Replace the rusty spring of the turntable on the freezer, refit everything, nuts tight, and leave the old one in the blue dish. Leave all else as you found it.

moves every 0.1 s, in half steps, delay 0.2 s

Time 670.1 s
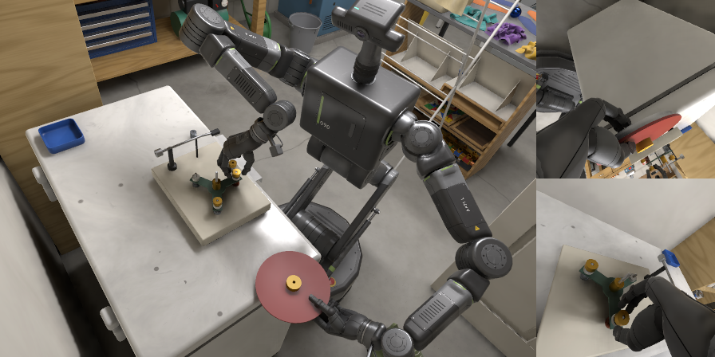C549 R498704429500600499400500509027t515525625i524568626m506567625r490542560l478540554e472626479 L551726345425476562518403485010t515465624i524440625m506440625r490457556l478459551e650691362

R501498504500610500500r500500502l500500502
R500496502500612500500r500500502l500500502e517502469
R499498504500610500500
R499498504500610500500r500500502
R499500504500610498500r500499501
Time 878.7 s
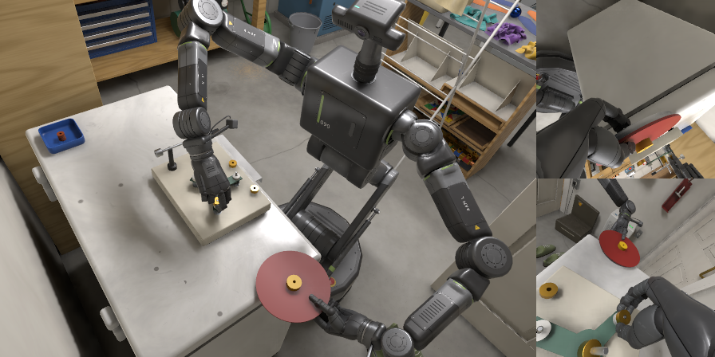C549 R487704404500600501554500416015t513531624i524559625m506564626r490543556l478542551e468625493 L551726345425476562518403485010t514465624i523440625m505440625r490457556l478459551e650690362

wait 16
Rt507518494
hold
hold
Rt507516495i498492497m500491496
Rt503507498i499496499m500496499
Rt500499500i500501500m500501500 Li495531483
Rt500499500
Rt501499500i500502500m500502500
Rt501498500i500502500m500502500 Li495531483
Rt501497500i500504500m500504500
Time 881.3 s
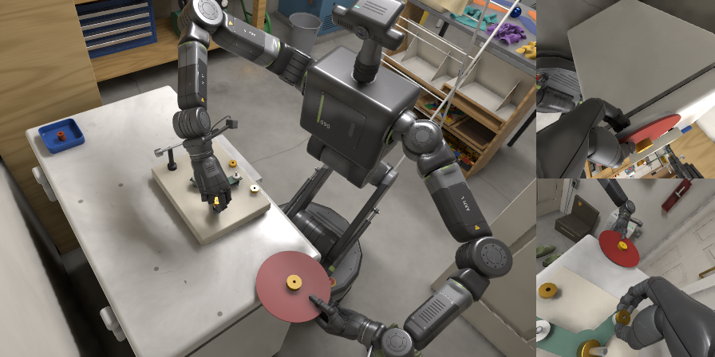C549 R487704403500600500554500416019t514529624i525561626m506565626r490543556l478542551e468625493 L551726345425476562518403485010t514465624i523440625m505440625r490457556l478459551e650690362

Rt500495500i499508500m500504500r500499504l500498504
Rt500497500l500499503
Ri499504500r500498507l501498506
Rm500500499r500499503l501500503
R501486504i500499500r500500502l500500503
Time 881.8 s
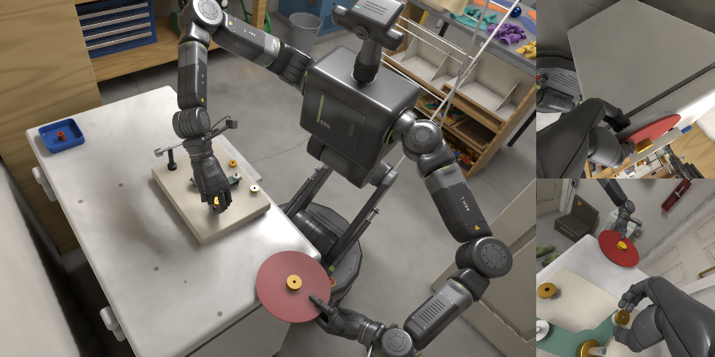C549 R487704403500600500554500416030t515524624i524569626m506569626r490542559l478540553e468625493 L551726345425476562518403485010t514465624i523440625m505440625r490457556l478459551e650690362

R501470504500498500500r500500502l500500502e498502510
R508460508500486500500e491512512 Lm500524486
R518466519500468500500r500500502
R531476528500442500500r500500502l501500501
R540490534500418500500
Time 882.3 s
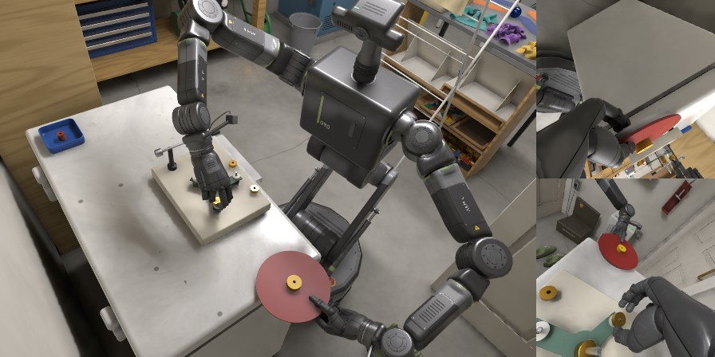C549 R488700404500600501557501418030t515524624i524569626m506569625r490541564l478540558e467626495 L551726345425476562518403485010t514465624i523440625m505440625r490457556l478459551e650690362

R544496539500402498500
R548498540500398498500l500499501
R548498540500396498500
R550498540500394498500e518512432
R550498542500400500500r500500501e522500441
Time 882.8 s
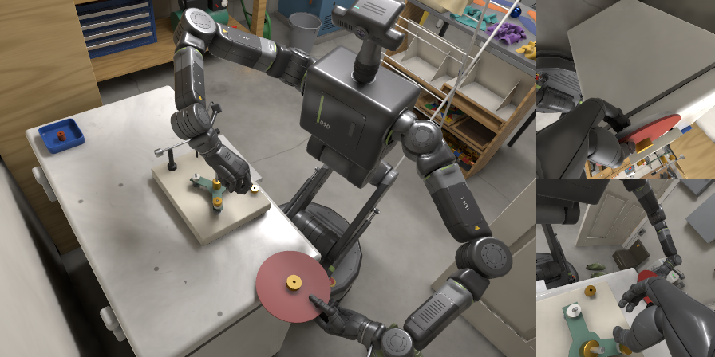C549 R498697412500600500597500476030t515524624i524569626m506569625r490541565l479539559e464635489 L551726345425476562518403485010t514465624i523440625m505440625r490457556l478459551e650690362

R548500542500412500500
R541510538502436500500
R534526530502462500500
R522534519500482500500
R510538510
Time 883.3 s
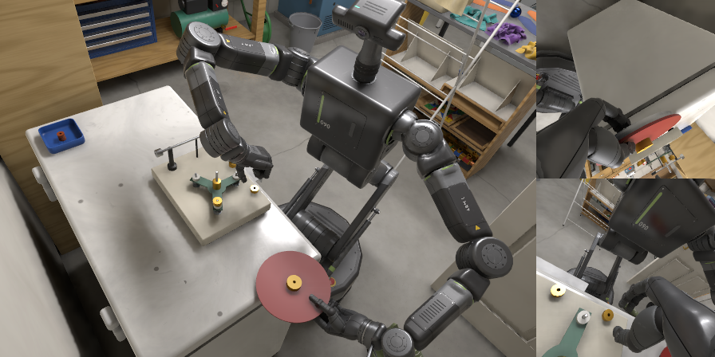C549 R510698421500600500584500554030t515524624i524569626m506569625r490541566l479539560e468636477 L551726345425476562518403485010t514465624i523440625m505440625r490457556l478459551e650690362

R501526506
R499512504
hold
hold
hold
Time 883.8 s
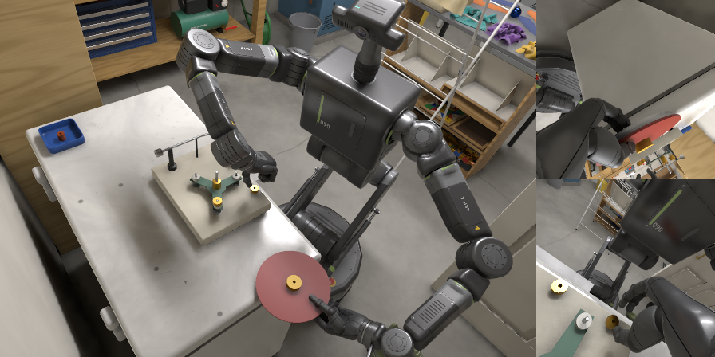C549 R513705424500600500580500560030t515524624i524569626m506569625r490541566l479539560e468639475 L551726345425476562518403485010t514465624i523440625m505440625r490457556l478459551e650690362

hold
R500496502
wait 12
Li495531482
hold
hold
R499516504
R497536503
R497540503
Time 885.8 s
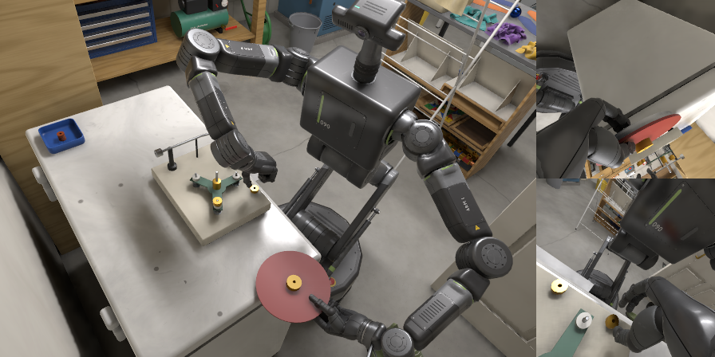C549 R513705423500600500580500560030t515524624i524569626m506569625r490541566l479539560e468639475 L551726345425476562518403485010t514465624i523440625m505440625r490457556l478459551e650690362

R498532502
R500516502
R501504504
R501498504
hold
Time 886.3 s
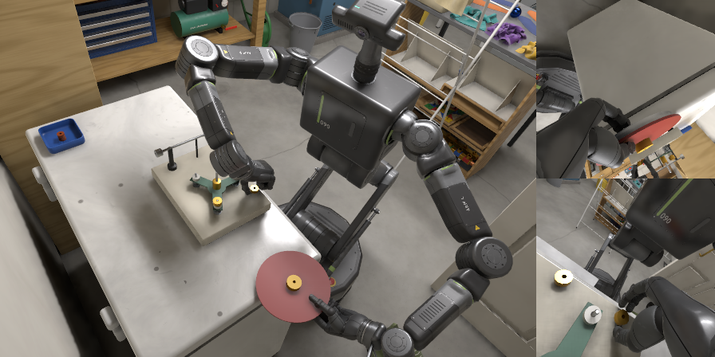C549 R512713423500600500580500560030t515524624i524569626m506569625r490541566l479539560e467643473 L551726345425476562518403485010t514465624i523440625m505440625r490457556l478459551e650690362

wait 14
Rt500504500i500495500m500496500
Rt500505500i500494500
Ri500494500m500496500
Rt500504500i500494500m500496500
Rt500501500i500494499m500496500
Rt500499500i500499499m500496500
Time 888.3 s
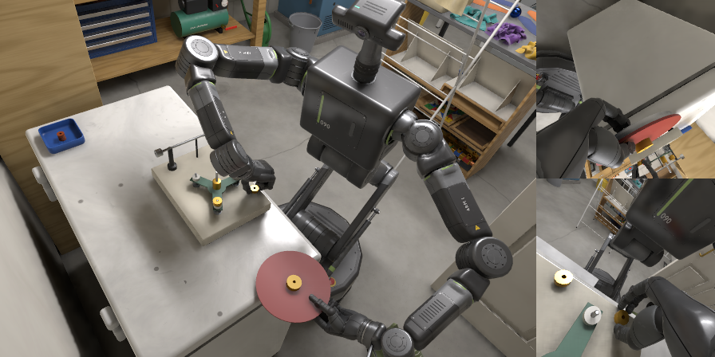C549 R512713423500600500580500560021t515528624i524564626m506566625r490541566l479539560e467643473 L551726345425476562518403485010t514465624i523440625m505440625r490457556l478459551e650690362

Rm500498500
Rt501506499i499497500m500500499r500500499l500501499 Lt506455472
Rt501511498i499494499m500499499r500500497l501501498
Rt500507498i499495499m500500499l501500497
R500490502t500507498m500498499r500500497l501500497
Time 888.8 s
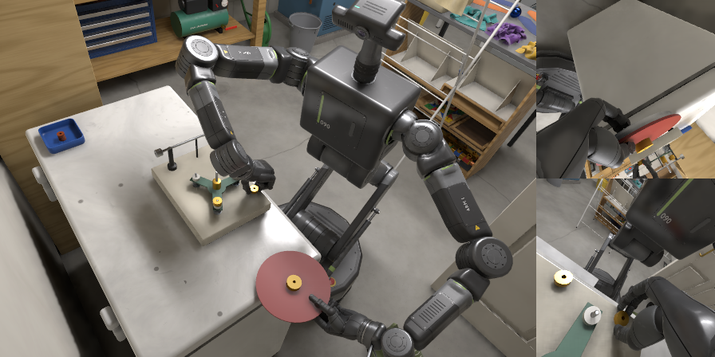C549 R512713423500600500580500560019t515527624i524562625m506562625r490541566l478539560e467643473 L551726345425476562518403485010t514465624i523440625m505440625r490457556l478459551e650690362

R499472504t501507498i499495498m500497499r500500497
R501456504500498500500t501508498i499494498r500500497l500500498
R501452504500490498500r500500497l500500498
R500458502500472498500r500500497l500501498
R500466502500444500500t502508498l501501498e527482463
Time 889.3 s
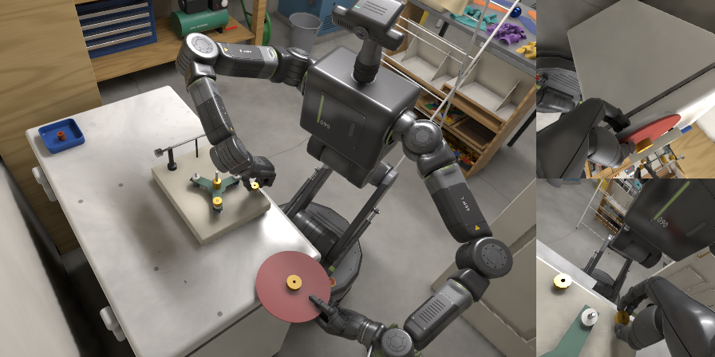C549 R512708424500600500580500561017t514529624i524561625m506563625r490540561l479539556e468641474 L551726345425476562518403485010t514465624i523440625m505440625r490457556l478459551e650690362

R500470502500420502500r500501498l500501498
R502470502500402500500
R499472504500396500500t501510498i499493498m500496499r500501498l500501498e545468457
R494474507500392500500t501511497e543454473
R490474508498390500500i498493498r499501499l500501499e546438486
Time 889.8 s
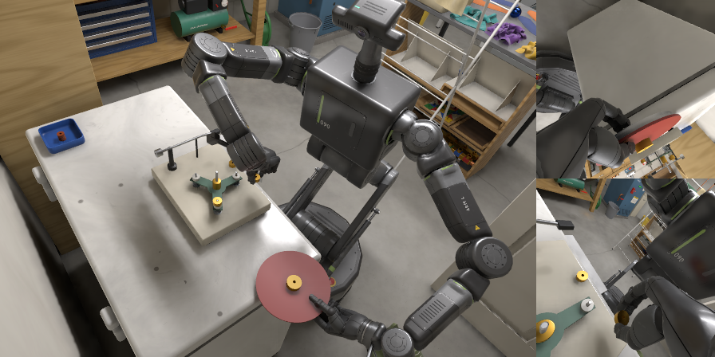C549 R512699423501600500528500596017t515529624i524561625m506562625r490541558l479541552e476635464 L551726345425476562518403485010t514465624i523440625m505440625r490457556l478459551e650690362

R483480511500390500500r499501499e540434503
R479486512500392500500e532432520
R476492515500392500500e513452532
R476494515500392500500e504454546
R478498514500392500500e489466555
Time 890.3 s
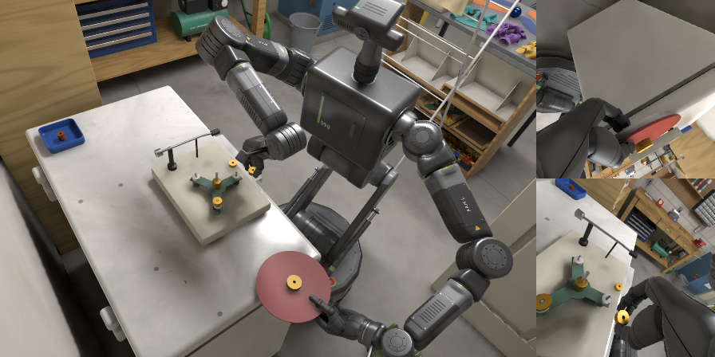C549 R508694425500600500435500576017t515530624i524561626m506562625r490542556l478542551e484620467 L551726345425476562518403485010t514465624i523440625m505440625r490457556l478459551e650690362

R481498512500392500500e471484565
R481498512500390500500e454504578
R481498510500392500500e440522591
R483496511498390500500e430546607
R488498509498392500500e434558616
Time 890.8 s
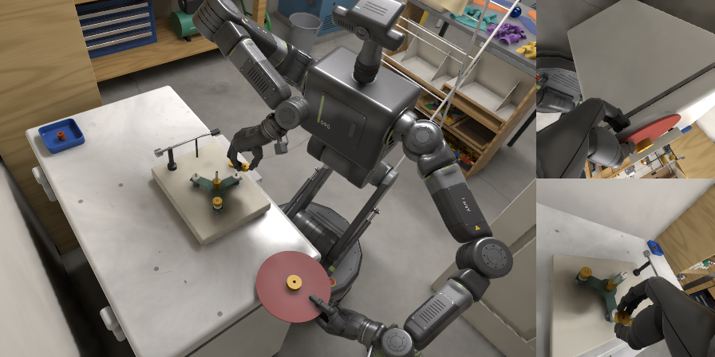C549 R503694427500600500400500499017t515530624i524561626m506562625r490542556l478542551e479616480 L551726345425476562518403485010t514465624i523440625m505440625r490457556l478459551e650690362

R488498509498390500500e447564625
R490498508500392500500e458568622
R490498506500398500500e469568610
R490498506498410500500e485558583
R493498505498434500500
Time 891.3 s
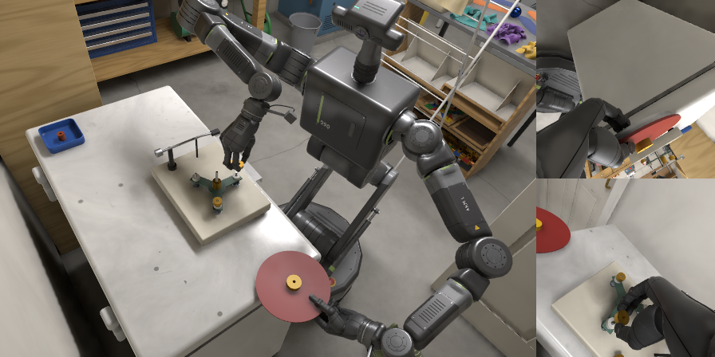C549 R500694429500600501445501416017t515530624i524561626m506562625r490542556l478542551e464630510 L551726345425476562518403485010t514465624i523440625m505440625r490457556l478459551e650690362

R495498503498458500500
Rt501510498r500501499
Rt501507499i499494498m500498499
Rr500501500
R499498504500500500500
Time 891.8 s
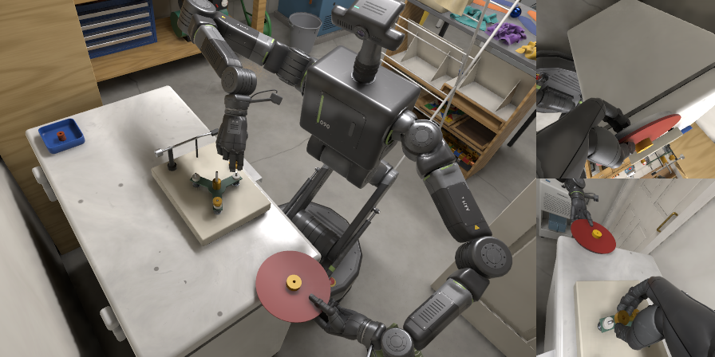C549 R498694429500600500494500400017t515530624i524561626m506562625r490542556l478542551e461639523 L551726346425476562518403485010t514465624i523440625m505440625r490457556l478459551e650690362

hold
hold
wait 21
R502500502
R502510502500498498500
R504522501
